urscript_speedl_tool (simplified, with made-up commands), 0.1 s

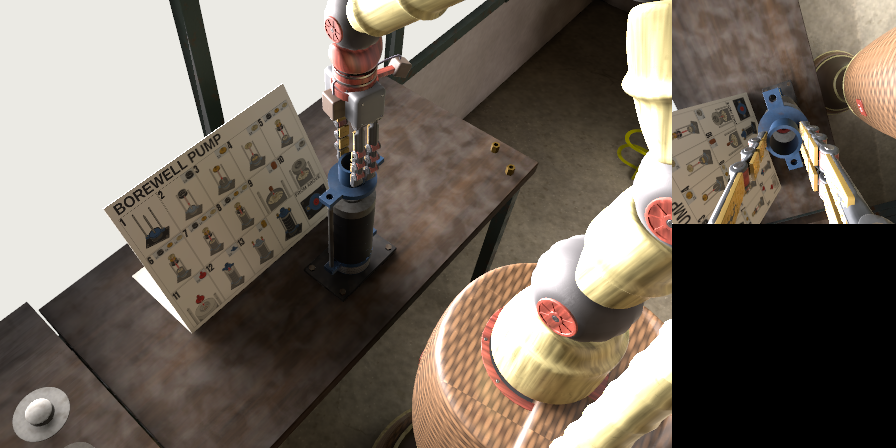R 24 753 680, 0 100 0, 54 0 -84, 46. Base. Camera 1060, 0 81 59, 100 1 0

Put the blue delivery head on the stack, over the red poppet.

speedl(in_tool([-0.002, 0.000, 0.078, 0.00, 0.00, 0.00]), a=5)
rq_move(183)
set_base([0.000, 0.000, 0.00])
